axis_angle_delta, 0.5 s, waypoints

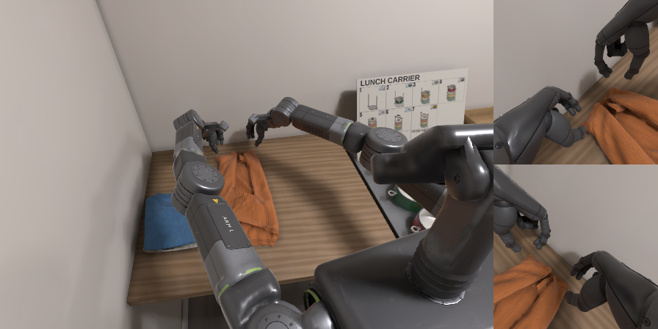R 744 33 88, 7 21 -97, 98 15 10, 30, tips 15 24 124, 24 69 125, 7 69 125, -10 40 66, -22 39 60. L 759 172 83, 2 -14 -99, -89 45 -8, 29, tips 15 -25 124, 24 -69 125, 6 -69 126, -10 -40 66, -22 -39 60. Base. Camera -56 278 764, 70 -18 -69, -29 -96 -4

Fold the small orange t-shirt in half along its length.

right position: 0.8 1.8 -0.2; rotation: -0.65 0.76 0.01 1.1; gripper: 3.0; thumb: 0.0 0.0 0.0; index: 0.0 0.0 0.0; middle: 0.0 0.0 0.0; ring: 0.0 0.0 0.0; little: 0.0 0.0 0.0
left position: 0.1 -0.1 0.4; rotation: 0.22 0.68 -0.70 0.8; gripper: 2.9; thumb: 0.0 0.0 0.0; index: 0.0 0.0 0.0; middle: 0.0 0.0 0.0; ring: 0.0 0.0 0.0; little: 0.0 0.0 0.1
base: 0.0 0.0 0.0
